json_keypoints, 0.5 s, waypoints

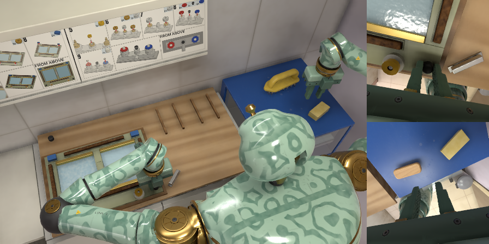R 397 -367 1060, 0 0 -100, -25 -97 0, 28. L 343 226 891, 1 0 -100, 0 -100 0, 19. Base. Camera -158 325 1938, 55 -21 -81, -35 -94 1
{"right": {"points": [396.9, -367.2, 1179.9, 403.5, -343.8, 1060.0, 391.4, -390.5, 1059.9]}, "left": {"points": [341.8, 226.1, 1010.6, 342.9, 206.8, 890.5, 342.7, 245.9, 890.6]}, "base": [0.0, 0.0, 0.000]}

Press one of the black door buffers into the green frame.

{"right": {"points": [399.2, -366.3, 1179.5, 405.5, -343.0, 1059.5, 393.4, -389.7, 1059.6]}, "left": {"points": [343.4, 226.7, 1010.6, 343.5, 216.5, 890.6, 343.4, 236.5, 890.5]}}
